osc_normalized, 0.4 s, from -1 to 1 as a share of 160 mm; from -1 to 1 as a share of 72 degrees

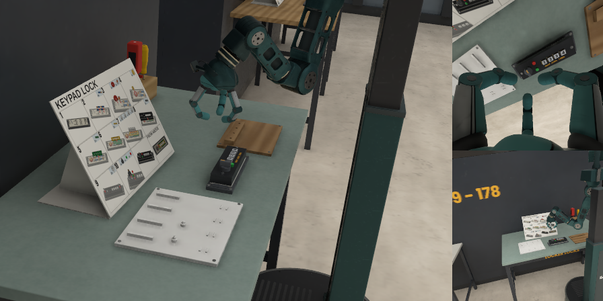R 309 295 175, 0 -3 -100, -86 -51 2, 39, tips 0 -28 137, 24 14 136, -24 14 136. Base. Camera 1 1753 744, 17 -90 -40, -97 -22 9

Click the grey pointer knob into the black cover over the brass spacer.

done
